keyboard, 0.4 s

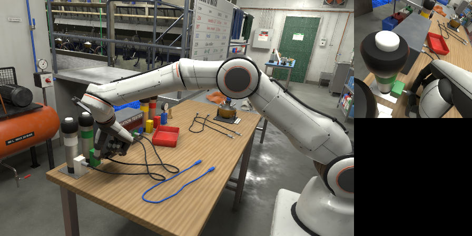R -243 485 793, -27 96 -8, 50 21 84, 0, tips 25 52 154, 27 79 157, 9 64 89, -15 62 79, -32 60 72. Base. Camera 531, 3 35 94, 100 -8 0

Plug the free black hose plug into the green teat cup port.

> a11 w4 thumb 0 4 -2 index 1 -4 -3
